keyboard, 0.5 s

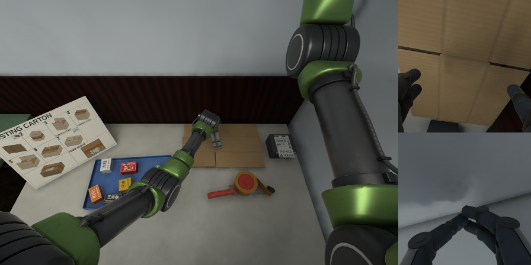R 415 -10 672, 77 -1 64, 11 -98 -15, 0, tips 0 -4 144, 12 5 146, -12 5 146. L 90 828 554, 26 97 0, -8 2 100, 120, tips 0 69 145, 12 -68 146, -12 -68 146. Base. Head 0 55. Camera 918, 0 82 57, 100 0 0

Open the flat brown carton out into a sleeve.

R> f7 L> f7 x1
